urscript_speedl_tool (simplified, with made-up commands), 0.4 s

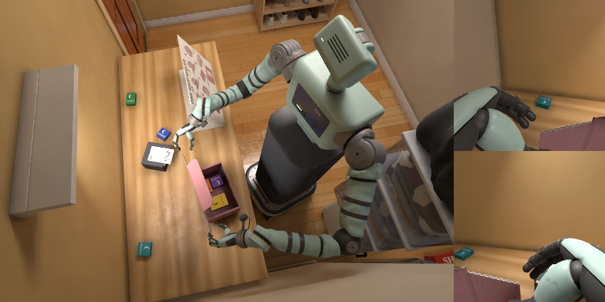R -206 1081 455, 3 70 -72, -100 0 -3, 39, tips 13 13 104, 17 65 105, 3 66 105. L -66 1078 110, -48 69 54, 75 0 66, 40, tips 13 -13 105, 17 -65 106, 3 -66 105. Base. Camera 1300, -2 93 38, 100 2 0

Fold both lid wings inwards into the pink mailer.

right: speedl(in_tool([0.000, 0.001, 0.017, 0.00, 0.00, 0.00]), a=5)
right: rq_move(151)
right: set_thumb([0.000, 0.013, 0.000])
right: set_index([0.000, -0.013, 0.000])
right: set_middle([-0.001, -0.013, 0.000])
left: speedl(in_tool([0.002, -0.001, 0.013, 0.00, 0.00, 0.00]), a=5)
left: rq_move(153)
left: set_thumb([0.000, -0.012, 0.000])
left: set_index([0.000, 0.015, 0.000])
left: set_middle([0.000, 0.014, 0.000])
set_base([0.000, 0.000, 0.000])
